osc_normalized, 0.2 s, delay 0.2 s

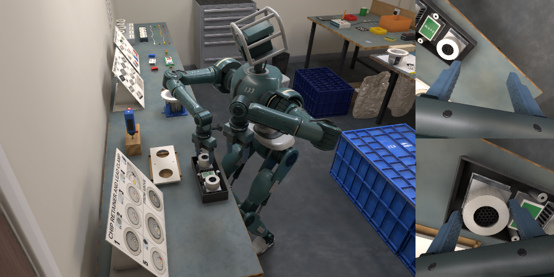R 362 69 76, -1 2 -100, -25 97 2, 68. L 359 300 243, -1 0 -100, -17 98 0, 67. Base. Camera 950 1037 971, -44 -70 -57, -85 53 0

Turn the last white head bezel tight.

[-0.001, -0.001, -0.003, -0.006, 0.005, -0.451, 0.08, 0.000, 0.000, 0.000, 0.000, 0.000, 0.000, -0.22, 0.000, 0.000, 0.000]
